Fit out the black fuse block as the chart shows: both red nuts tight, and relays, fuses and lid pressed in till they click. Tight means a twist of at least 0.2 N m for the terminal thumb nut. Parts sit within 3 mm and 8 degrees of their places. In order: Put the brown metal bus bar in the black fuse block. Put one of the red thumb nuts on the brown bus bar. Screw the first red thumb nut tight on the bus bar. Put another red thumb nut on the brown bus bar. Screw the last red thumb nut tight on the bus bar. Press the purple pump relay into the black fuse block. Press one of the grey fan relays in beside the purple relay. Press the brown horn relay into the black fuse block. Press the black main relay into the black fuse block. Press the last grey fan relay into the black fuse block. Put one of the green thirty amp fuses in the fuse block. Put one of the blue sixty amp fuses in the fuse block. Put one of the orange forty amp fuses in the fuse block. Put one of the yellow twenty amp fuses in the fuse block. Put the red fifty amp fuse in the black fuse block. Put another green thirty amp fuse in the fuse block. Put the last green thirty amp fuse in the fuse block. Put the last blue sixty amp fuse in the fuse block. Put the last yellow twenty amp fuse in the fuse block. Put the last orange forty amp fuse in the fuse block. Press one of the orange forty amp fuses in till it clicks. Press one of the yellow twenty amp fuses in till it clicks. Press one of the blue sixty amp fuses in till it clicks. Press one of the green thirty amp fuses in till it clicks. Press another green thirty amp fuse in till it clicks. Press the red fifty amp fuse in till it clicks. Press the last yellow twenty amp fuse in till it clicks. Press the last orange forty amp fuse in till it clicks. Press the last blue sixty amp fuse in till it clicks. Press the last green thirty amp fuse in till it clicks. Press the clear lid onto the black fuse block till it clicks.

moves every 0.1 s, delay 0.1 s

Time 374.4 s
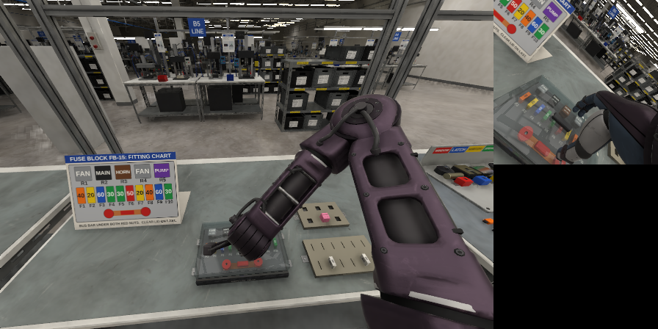C535 R493611315500600499490501599060t512503605i520576605m505576605r492534555l482533550e546527314 E486535

done
